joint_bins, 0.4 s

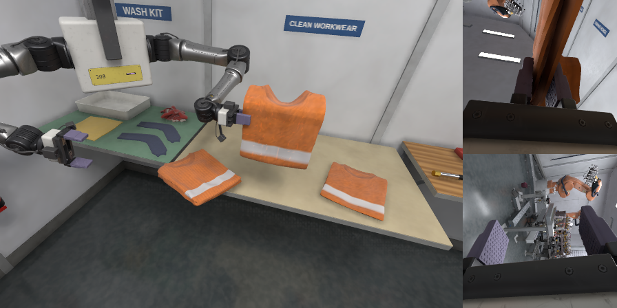R joints 72 70 -105 124 83 13 -106, 457 -192 1132, 55 82 -16, 9 13 99, 94. L joints 89 46 -114 109 -3 -103 -66, 609 343 1198, 77 64 0, -64 77 0, 19. Torso joints 489. Base. Camera 1204 -129 1555, -68 47 -57, 54 84 5

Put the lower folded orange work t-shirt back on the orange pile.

128 128 128 128 128 128 128 255 127 142 125 118 117 155 132 0 128 128 128 128
